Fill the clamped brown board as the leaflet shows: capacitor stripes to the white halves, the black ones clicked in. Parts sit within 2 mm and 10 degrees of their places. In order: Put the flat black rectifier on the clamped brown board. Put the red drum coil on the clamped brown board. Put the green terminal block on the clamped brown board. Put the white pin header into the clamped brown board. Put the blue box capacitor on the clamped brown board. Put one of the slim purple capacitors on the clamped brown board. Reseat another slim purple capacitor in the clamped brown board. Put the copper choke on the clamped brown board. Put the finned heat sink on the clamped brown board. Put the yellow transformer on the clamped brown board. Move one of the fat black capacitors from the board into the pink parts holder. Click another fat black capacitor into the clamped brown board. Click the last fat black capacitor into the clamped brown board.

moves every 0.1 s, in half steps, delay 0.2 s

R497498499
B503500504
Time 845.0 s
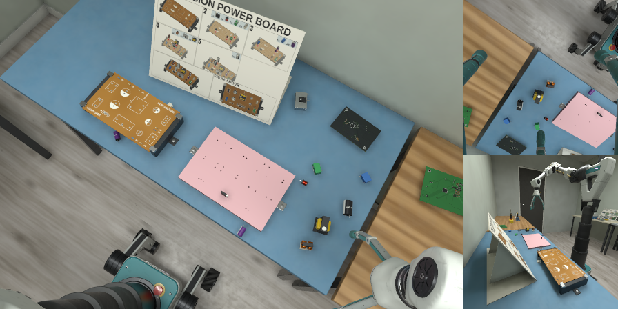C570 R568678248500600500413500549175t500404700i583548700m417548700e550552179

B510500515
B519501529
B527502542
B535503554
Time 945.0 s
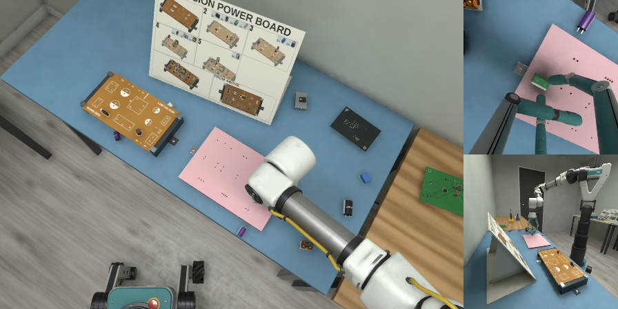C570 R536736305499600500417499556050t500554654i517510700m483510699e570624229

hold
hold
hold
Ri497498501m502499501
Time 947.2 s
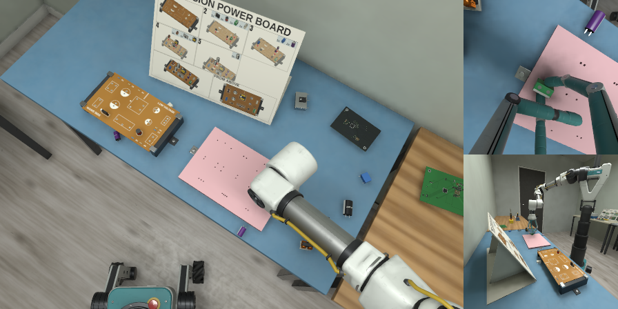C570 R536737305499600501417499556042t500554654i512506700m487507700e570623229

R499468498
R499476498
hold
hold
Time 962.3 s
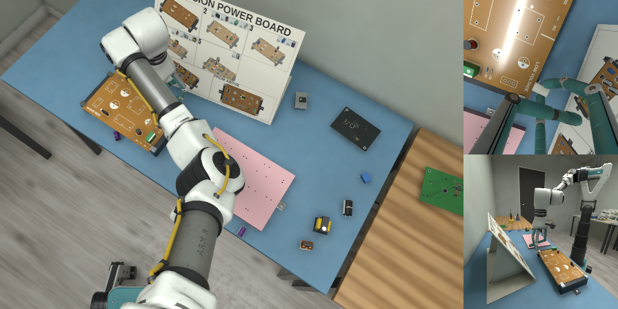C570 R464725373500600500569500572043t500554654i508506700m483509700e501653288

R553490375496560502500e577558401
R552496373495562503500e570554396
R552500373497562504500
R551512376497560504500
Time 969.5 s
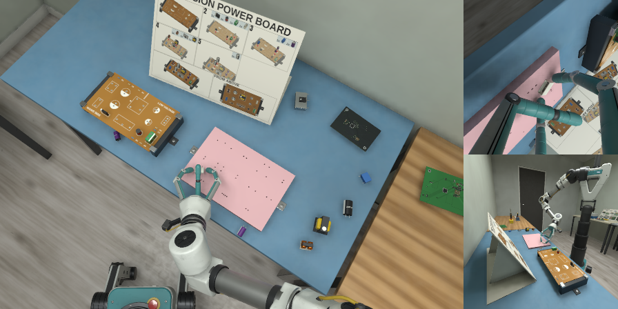C570 R486742323501563577502423563059t500554654i523513699m477513700e553654227

Ri497498500m503498500
hold
Rm503498500
Ri497498500m504498500
Ri497498500
Ri497498500m504498500
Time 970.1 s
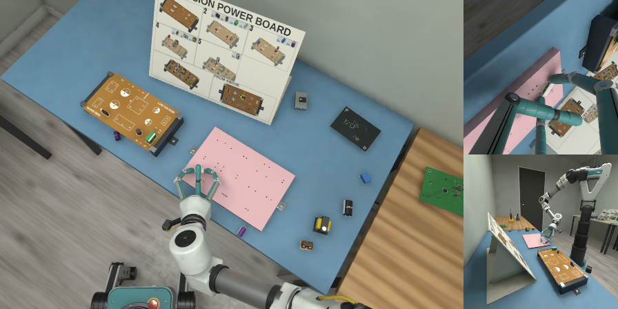C570 R486742323501564577502423564053t500554654i520511699m480511700e553654227

Ri497499500m504498500
R497498499
Ri497500500m505498499
Ri496500500m506497498
hold
Ri495500499
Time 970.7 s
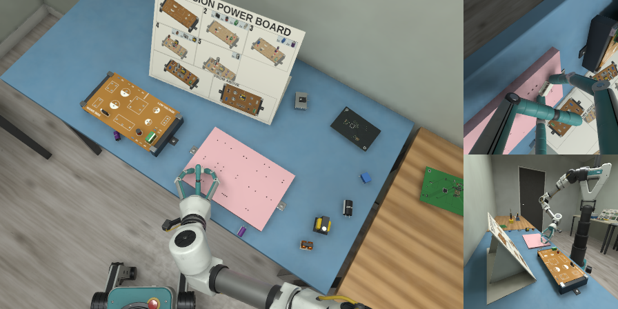C570 R486742323501563577502423563051t500554654i519510700m482510700e553654227

Ri493499498
R499496498
R499486498
R499476498
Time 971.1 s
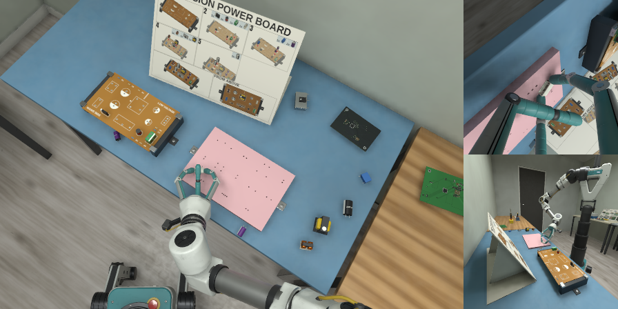C570 R485742323501563577502423563050t500554654i518511700m483510700e553654227

R497466499
R497466499
R497474499e512484506
hold
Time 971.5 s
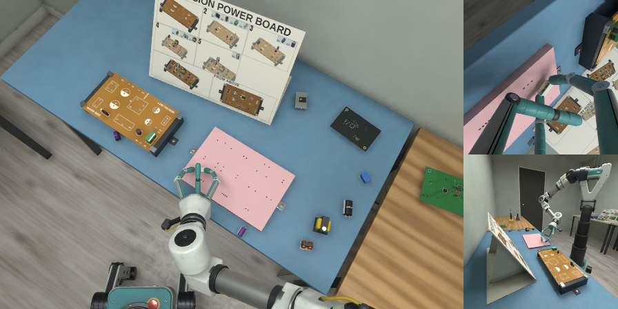C570 R485737323501564577502423564050t500554654i518511700m482508700e554652227

hold
hold
R487454519485522501500
R475418541467546505500
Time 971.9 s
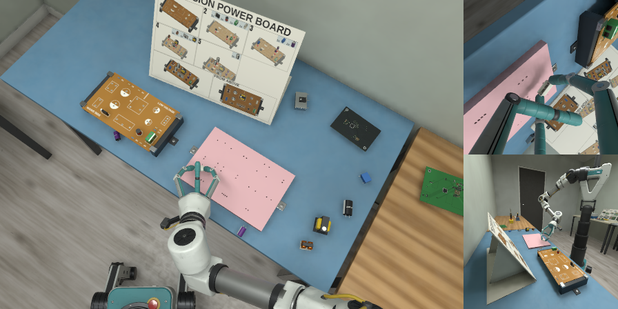C570 R486736323501564577502423564050t500554654i518511700m482508700e555651228

R459406557449568513500e426552604
R452426561439578520500e398560629
R451450564438582528500e381554632
R453470564439582536500e380542620
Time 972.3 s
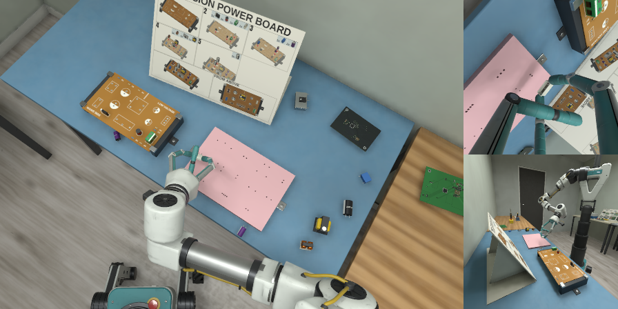C570 R482724331519581556531441574050t500554654i518511700m482508700e544659243

R458482565446584544500e392528598
R462488565453584551500e407516578
R468490564461586557500e427512555
R471494560469584561500e443510534
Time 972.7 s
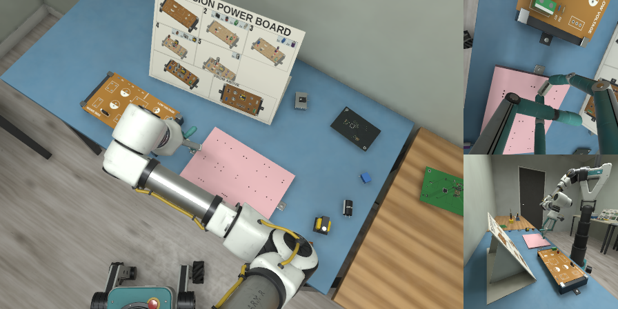C570 R475722340515598516577479561050t500554654i518511700m482508700e524665261

R475496559480584565500
R475500554489584565500
R476504551497586568500
R473508551506586568500
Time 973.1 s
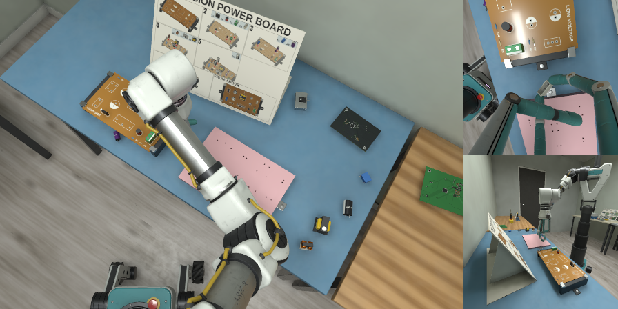C570 R469722349485599501597515521050t500554654i518511700m482508700e517667265

R471516547516584566500
R472522542521580559500
R482528527519556540500
R491532513511530519500
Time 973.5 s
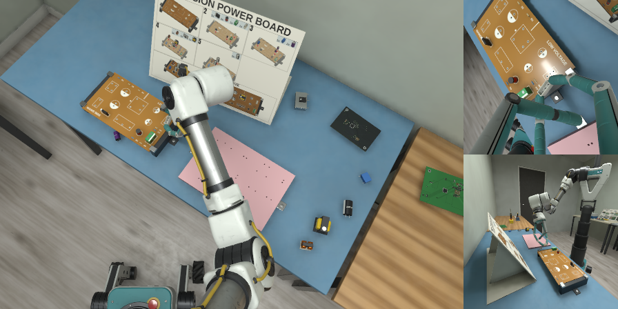C570 R461724360449582525577557471050t500554654i518511700m482508700e509678252

R497522504
hold
hold
hold
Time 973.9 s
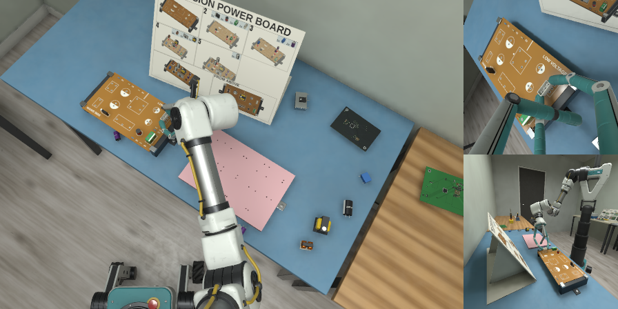C570 R460728363446576535567564464050t500554654i518511700m482508700e505681245

hold
R499502498501500502500
R499506498
R498510496
